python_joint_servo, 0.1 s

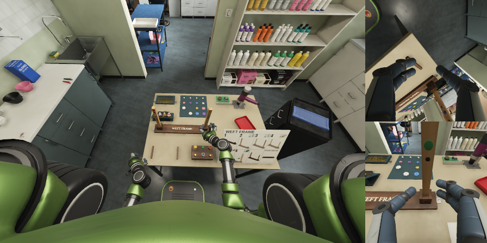R joints 1 -17 104 58 -48 33, 539 -163 171, 89 -3 -46, 3 -99 12, 40, tips 0 -29 145, 12 28 146, -12 28 146. L joints -9 -45 119 106 46 107, 299 298 122, 47 17 -87, 54 72 43, 40, tips 0 29 145, 12 -28 146, -12 -28 146. Torso joints 825. Base. Camera 97 3 956, 51 2 -86, 4 -100 0
right.servo_j([0.026, -0.304, 1.819, 1.018, -0.843, 0.576])
right.gripper.move(0.040)
right.move_thumb(0.000, -0.029, 0.145)
right.move_index(0.012, 0.028, 0.146)
right.move_middle(-0.012, 0.028, 0.146)
left.servo_j([-0.154, -0.792, 2.077, 1.848, 0.810, 1.871])
left.gripper.move(0.040)
left.move_thumb(0.000, 0.029, 0.145)
left.move_index(0.012, -0.028, 0.146)
left.move_middle(-0.012, -0.028, 0.146)
torso.move(0.825)
base.move(0.000, 0.000, 0.000)

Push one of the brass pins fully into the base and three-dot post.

right.servo_j([0.012, -0.366, 1.895, 0.890, -0.902, 0.499])
right.gripper.move(0.045)
right.move_thumb(0.000, -0.031, 0.146)
right.move_index(0.012, 0.030, 0.146)
right.move_middle(-0.012, 0.031, 0.146)
left.servo_j([-0.179, -0.809, 2.153, 1.970, 0.818, 1.796])
left.move_index(0.012, -0.029, 0.146)
left.move_middle(-0.012, -0.029, 0.146)
